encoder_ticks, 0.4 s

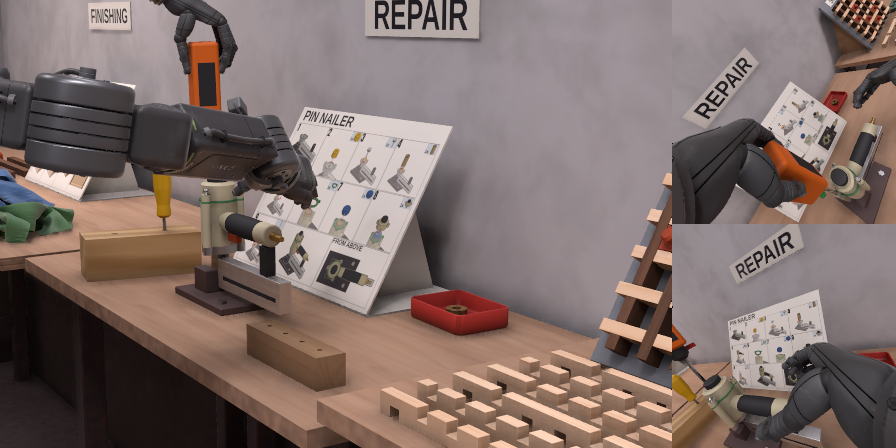R joints 93 87 -105 116 142 -23 9, 474 -237 196, -1 88 -47, 100 1 0, 71, tips 13 -3 105, 17 81 106, 4 81 105, -11 82 102, -23 82 89. L joints 137 20 -109 100 102 -59 55, 490 -28 350, 2 0 -100, -91 42 -2, 35, tips 14 -13 104, 14 -61 105, 2 -60 105, -11 -58 102, -24 -55 92. Torso joints 647. Base. Camera -239 -1509 422, 53 82 -19, 84 -54 0
3109,3036,857,3370,3666,1791,2153,71,13,-3,105,17,81,106,4,81,105,-11,82,102,-23,82,89,3602,2280,805,3187,3206,1377,2674,35,14,-13,104,14,-61,105,2,-60,105,-11,-58,102,-24,-55,92,647,0,0,2048

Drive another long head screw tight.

3109,3034,857,3369,3666,1791,2154,71,13,-3,105,18,81,106,4,82,105,-11,82,102,-23,81,89,3596,2282,802,3192,3200,1384,2672,20,13,-59,84,17,-33,94,4,-46,100,-10,-52,100,-24,-55,92,647,0,0,2048
